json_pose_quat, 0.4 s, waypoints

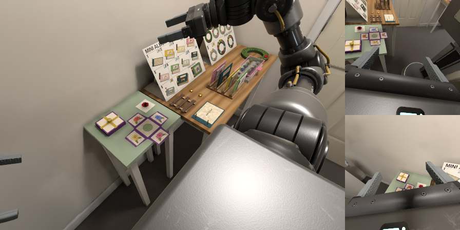R 454 -459 448, 81 47 -35, 51 -86 3, 110. L 423 51 309, -31 -82 -49, -92 38 -5, 110. Base. Head -50 47. Camera 101 -61 643, 43 -52 -74, -77 -64 0
{"right": {"position": [0.454, -0.459, 0.448], "rotation": [0.137, -0.791, -0.227, -0.551], "gripper": 0.110}, "left": {"position": [0.423, 0.051, 0.309], "rotation": [0.410, 0.470, -0.723, 0.298], "gripper": 0.110}, "base": [0.000, 0.000, 0.000], "head": [-0.880, 0.827]}

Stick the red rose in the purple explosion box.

{"right": {"position": [0.453, -0.460, 0.448]}, "left": {"position": [0.422, 0.050, 0.309]}, "base": [0.007, -0.001, -0.223]}
